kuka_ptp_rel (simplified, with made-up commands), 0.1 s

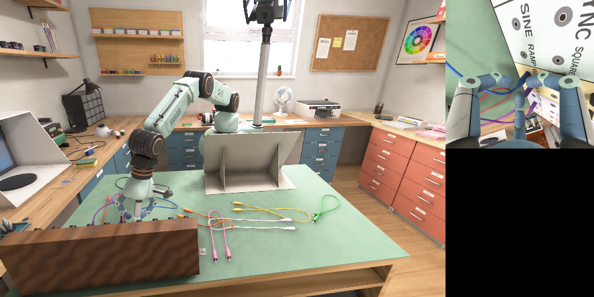R joints 28 61 54 -8 47 23, 615 -381 894, 14 -24 -96, 68 -69 27, 24, tips 0 -20 132, 17 10 132, -18 10 133. Torso joints 307. Base. Camera 1142 -177 1339, -92 12 -38, 13 99 1

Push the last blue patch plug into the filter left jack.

PTP_REL {A1 -0.31, A2 -1.21, A3 0.87, A4 -0.58, A5 0.41, A6 0.05}
